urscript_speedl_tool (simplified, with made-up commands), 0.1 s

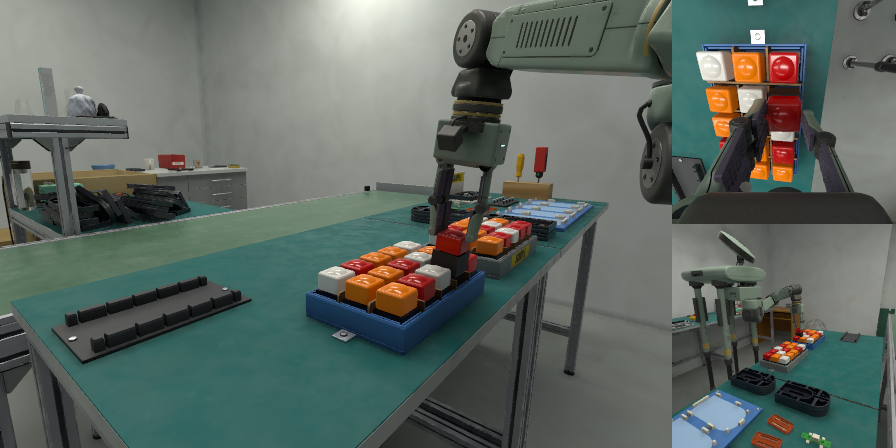R 176 118 546, -8 99 8, 76 12 -64, 38. Base. Camera 241, 0 21 98, 100 0 0

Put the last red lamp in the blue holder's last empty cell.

speedl(in_tool([0.000, 0.002, 0.083, 0.00, 0.00, 0.00]), a=5)
rq_move(252)
set_base([0.000, 0.000, 0.00])
